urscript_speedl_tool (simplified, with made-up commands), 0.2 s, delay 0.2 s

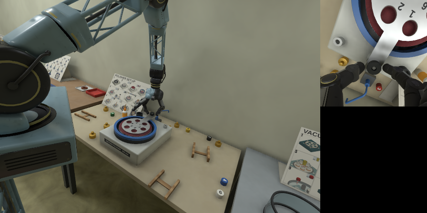R 11 477 953, 1 100 0, -99 1 13, 41, tips 0 -33 176, 30 124 157, 0 31 178, -30 124 157. Base. Camera 630, 5 41 91, 99 -13 0

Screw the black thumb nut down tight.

speedl(in_tool([0.000, -0.002, 0.002, 0.00, -0.02, -1.59]), a=5)
rq_move(194)
set_thumb([0.000, 0.018, 0.001])
set_index([0.000, 0.000, 0.000])
set_middle([0.000, -0.017, 0.001])
set_ring([0.000, 0.000, 0.000])
set_base([0.000, 0.000, 0.00])
